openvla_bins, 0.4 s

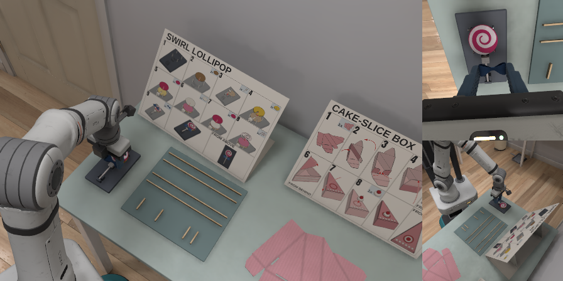R -280 56 1112, -10 56 82, 86 47 -22, 43. Camera 1053, 9 -54 -84

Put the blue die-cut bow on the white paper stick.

120 128 137 132 129 126 93
